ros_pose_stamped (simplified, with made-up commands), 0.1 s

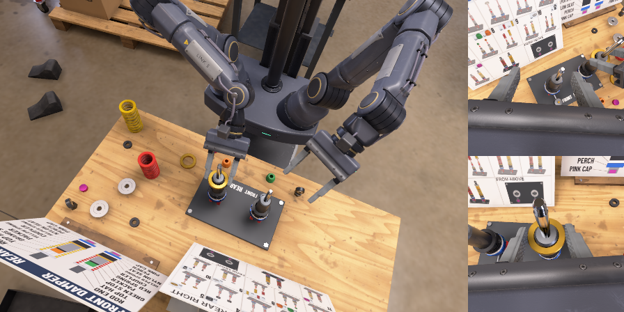R 512 -1 188, 71 10 -69, 14 -99 0, 54. L 494 192 307, 62 -36 -69, -50 -87 1, 74. Base. Camera 799 99 916, -45 -11 -89, -39 92 8
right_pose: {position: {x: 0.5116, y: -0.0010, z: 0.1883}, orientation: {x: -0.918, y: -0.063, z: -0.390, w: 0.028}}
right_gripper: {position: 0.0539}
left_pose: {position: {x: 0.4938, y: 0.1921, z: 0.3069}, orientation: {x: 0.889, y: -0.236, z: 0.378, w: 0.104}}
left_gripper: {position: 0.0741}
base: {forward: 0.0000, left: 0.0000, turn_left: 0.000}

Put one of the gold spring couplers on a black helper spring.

right_pose: {position: {x: 0.5112, y: -0.0011, z: 0.1475}, orientation: {x: -0.918, y: -0.064, z: -0.389, w: 0.028}}
right_gripper: {position: 0.0441}
left_pose: {position: {x: 0.4941, y: 0.1922, z: 0.3066}, orientation: {x: 0.889, y: -0.235, z: 0.378, w: 0.104}}
base: {forward: 0.0001, left: 0.0000, turn_left: 0.000}
